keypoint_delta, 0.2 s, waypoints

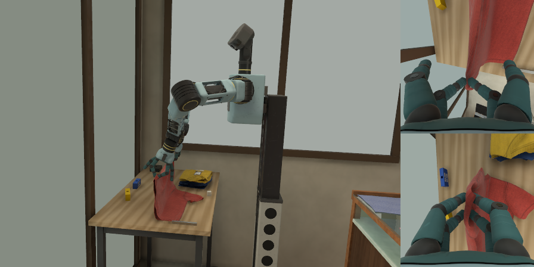R -155 424 1698, -30 85 44, 92 38 -11, 0, tips 19 -6 132, 19 10 132, -19 8 132, -19 -8 132. L -186 435 1417, -36 92 11, 93 37 -6, 112, tips 19 71 129, 19 -70 129, -19 -8 128, -19 8 128. Base. Camera 1450, 1 16 99, 100 -4 0

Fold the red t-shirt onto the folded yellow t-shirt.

R507500500495497501504501500t499528481i500460471m500462470r500538471 L507500500500499500500499500t500500500i500500499m500513493r500488493 B503500500
